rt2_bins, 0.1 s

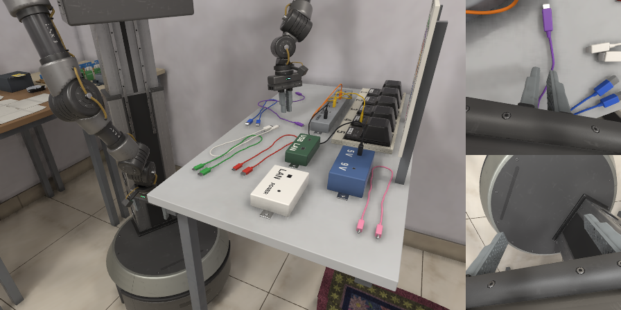R 130 -70 506, -20 6 -98, -76 -64 11, 110. L 275 434 839, 18 -2 -98, -13 -99 0, 12. Base. Camera 1084 -253 1239, -76 43 -48, 51 86 -4

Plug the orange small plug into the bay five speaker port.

0 128 128 128 128 128 128 0 129 130 144 126 129 147 227 128 128 128
